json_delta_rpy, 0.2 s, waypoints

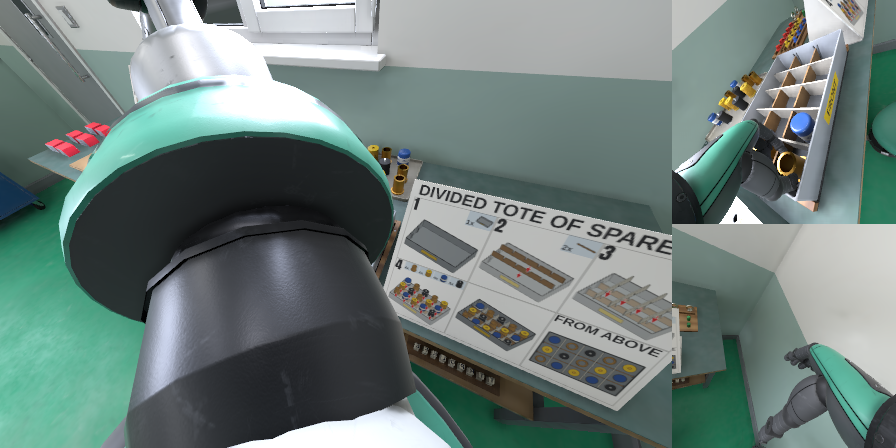R 417 -310 527, 0 0 -100, 100 0 0, 96, tips 15 -12 123, 21 106 124, 4 106 125, -13 107 122, -28 104 102. L -22 537 62, 0 0 -100, -100 1 0, 18, tips 16 -24 124, 15 -69 125, 7 -45 63, -10 -42 56, -22 -42 51. Base. Head 71 48. Camera 62 75 533, 15 63 -76, 94 -33 -8

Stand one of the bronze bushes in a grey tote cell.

{"right": {"position": {"x": 0.2, "y": -0.3, "z": -0.2}, "thumb": {"thumb_x": -0.1, "thumb_y": 0.0, "thumb_z": 0.0}}, "left": {"position": {"x": 0.1, "y": -0.5, "z": 1.0}, "grip": 0.03, "thumb": {"thumb_x": 0.0, "thumb_y": -6.0, "thumb_z": -1.0}, "index": {"index_x": 1.0, "index_y": 6.0, "index_z": -1.0}, "middle": {"middle_x": 0.0, "middle_y": 0.0, "middle_z": -0.1}, "ring": {"ring_x": -0.2, "ring_y": -0.2, "ring_z": -0.1}, "little": {"little_x": 0.4, "little_y": 0.0, "little_z": -0.2}}}
